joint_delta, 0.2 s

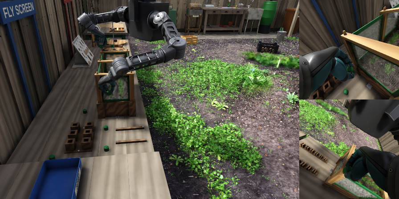R joints 70 55 -70 123 119 -95 -82, 314 -161 1065, 1 0 -100, -89 46 -1, 16, tips 14 30 124, 22 61 125, 5 60 125, -10 43 56. L joints 45 65 -54 82 110 -62 -43, 531 362 932, -19 -17 -97, -65 76 -1, 17, tips 15 -29 124, 25 -60 125, 7 -62 125, -10 -42 56. Torso joints 399. Base. Camera 1021 1396 1481, -54 -70 -47, -80 60 2

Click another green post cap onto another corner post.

R499500499500499500499485t505532486i498480492m500484492r500500500 L539516528528500435533485t504466485i497515494m499517492r500500500 B500500500
